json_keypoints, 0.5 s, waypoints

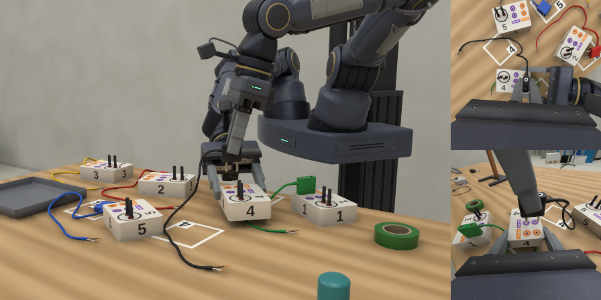R 493 481 38, 17 89 -43, 98 -19 0, 70. L 504 479 118, 26 -5 -96, -19 -98 -1, 12. Camera 785 1186 263, -35 -92 -20, -94 35 0
{"right": {"points": [472.6, 374.8, 88.9, 448.9, 489.7, 37.6, 536.9, 472.9, 37.5]}, "left": {"points": [473.1, 484.2, 233.6, 501.4, 463.2, 117.8, 507.6, 494.4, 118.0]}}

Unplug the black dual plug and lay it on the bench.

{"right": {"points": [472.5, 374.8, 89.7, 454.6, 488.7, 38.6, 530.9, 474.2, 38.5]}, "left": {"points": [472.3, 484.1, 238.4, 500.9, 468.9, 122.4, 504.7, 488.6, 122.5]}}
